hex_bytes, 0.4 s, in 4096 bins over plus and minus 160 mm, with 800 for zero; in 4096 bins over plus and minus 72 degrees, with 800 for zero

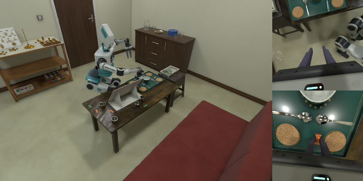R 62 1227 1784, 0 100 0, 69 0 -73, 24. L -86 1027 2300, 16 97 -21, -78 0 -62, 45. Base. Camera 1245, 1 59 81, 100 -2 0

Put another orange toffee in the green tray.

800800800800800800B26800800800800800800A69800800800
